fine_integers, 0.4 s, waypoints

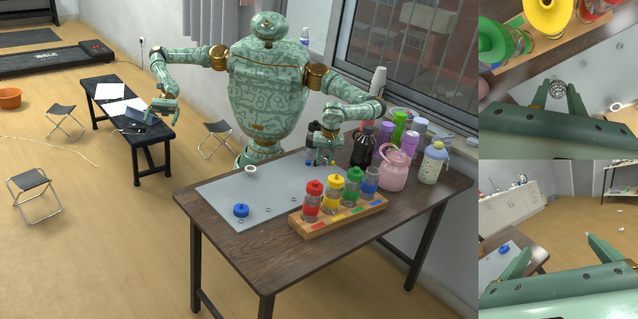R 558 -311 976, 92 25 -30, 26 -97 -1, 110. L 492 386 940, 1 0 -100, 27 -96 0, 33. Base. Camera 1961 555 1840, -79 -28 -54, -37 93 6
55811,-31066,97561,-23852,-3071,-17563,11000,49167,38620,93977,31109,4329,159,3330,0,0,0

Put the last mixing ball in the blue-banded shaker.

55814,-31056,97559,-23865,-3063,-17563,11000,44984,47606,95831,31128,4341,45,31,-12,17,-4
